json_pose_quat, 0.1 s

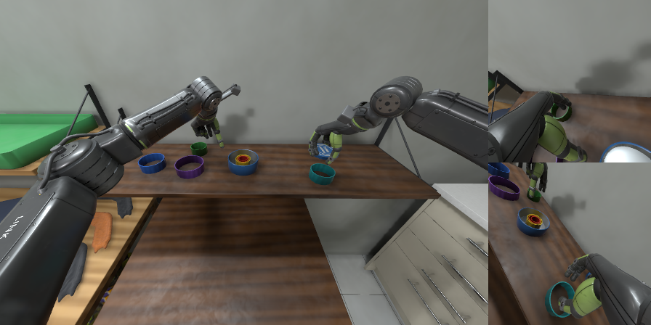R 539 -242 1168, -1 0 -100, 91 42 -1, 38, tips 15 20 124, 24 73 125, 6 73 125, -10 41 66, -21 39 60. L 669 112 1159, 12 -18 -98, -80 -60 2, 88, tips 15 5 125, 24 -98 126, 7 -98 125, -10 -40 66, -22 -40 59. Base. Head 0 35. Camera 113 -1 1444, 82 0 -58, 0 -100 0
{"right": {"position": [0.539, -0.242, 1.168], "rotation": [0.003, -0.536, -0.844, 0.001], "gripper": 0.038, "thumb": [0.015, 0.020, 0.124], "index": [0.024, 0.073, 0.125], "middle": [0.006, 0.073, 0.125], "ring": [-0.010, 0.041, 0.066], "little": [-0.021, 0.039, 0.060]}, "left": {"position": [0.669, 0.112, 1.159], "rotation": [0.056, 0.890, -0.444, 0.094], "gripper": 0.088, "thumb": [0.015, 0.005, 0.125], "index": [0.024, -0.098, 0.126], "middle": [0.007, -0.098, 0.125], "ring": [-0.010, -0.040, 0.066], "little": [-0.022, -0.040, 0.059]}, "base": [0.000, 0.000, 0.000], "head": [0.001, 0.611]}

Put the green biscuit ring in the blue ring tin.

{"right": {"position": [0.538, -0.242, 1.168], "middle": [0.006, 0.072, 0.125], "little": [-0.021, 0.039, 0.059]}, "left": {"position": [0.683, 0.138, 1.154], "rotation": [0.048, 0.914, -0.393, 0.091], "little": [-0.021, -0.040, 0.059]}, "head": [0.001, 0.613]}
